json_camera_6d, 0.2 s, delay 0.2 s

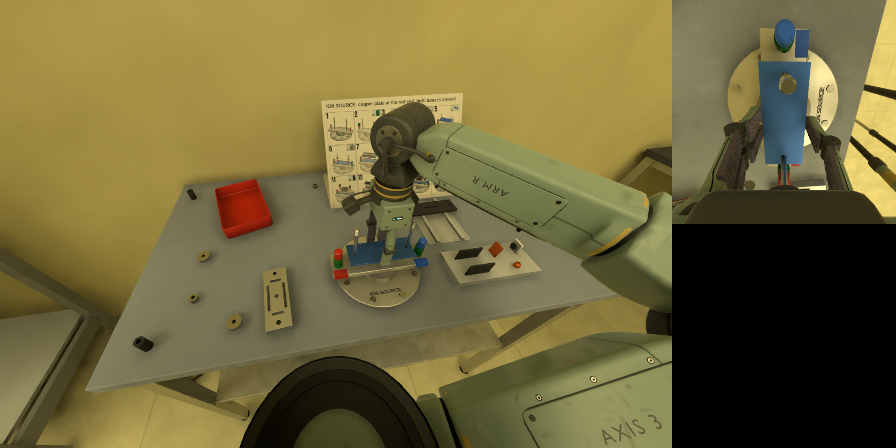R 97 48 497, 1 71 70, 17 69 -70, 55. Base. Head 2 45. Camera 1329, 0 -70 -71
{"arm": {"position": [0.097, 0.048, 0.497], "rotation": [0.986, -0.127, 0.109, 0.167, 0.691, -0.704], "gripper": 0.055}, "base": [0.000, 0.000, 0.000], "head": [0.031, 0.793]}

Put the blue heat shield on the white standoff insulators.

{"arm": {"position": [0.097, 0.052, 0.501], "rotation": [0.986, -0.127, 0.110, 0.168, 0.691, -0.703], "gripper": 0.046}, "base": [0.000, 0.000, 0.000], "head": [0.031, 0.793]}
